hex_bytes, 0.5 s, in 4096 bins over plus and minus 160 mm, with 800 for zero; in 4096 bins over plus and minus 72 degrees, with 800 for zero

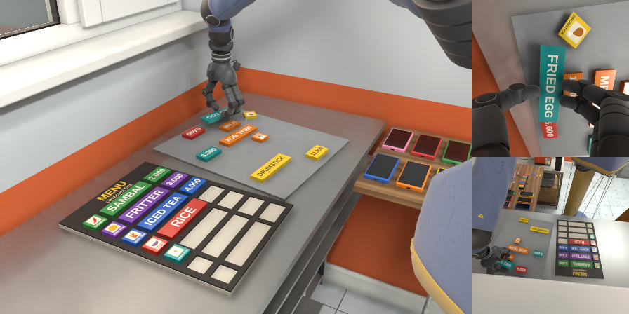R -48 615 1401, -1 100 1, 70 1 -71, 32, tips 0 -28 159, 15 26 160, -15 26 160. Base. Camera 661, 0 49 87, 100 0 0

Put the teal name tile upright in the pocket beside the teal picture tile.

3CAC317AF80B7F2BBFE31800800800800800800800800800800800800
